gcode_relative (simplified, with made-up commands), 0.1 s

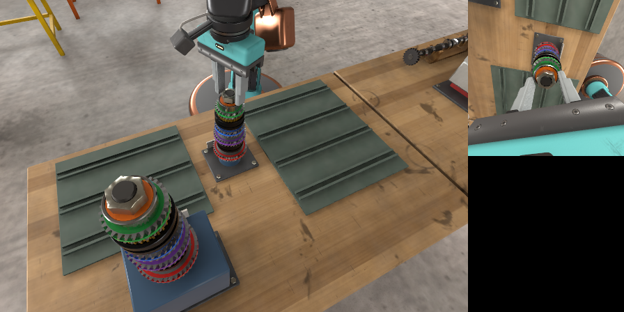R 649 -294 227, 1 0 -100, -88 -48 -1, 42. Camera 1014 -424 559, -54 21 -82, 34 94 1

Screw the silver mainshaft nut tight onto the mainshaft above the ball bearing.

G91 G1 X-0.5 Y0.3 Z0.5 A0.1 B0.0 C0.2 S35.3
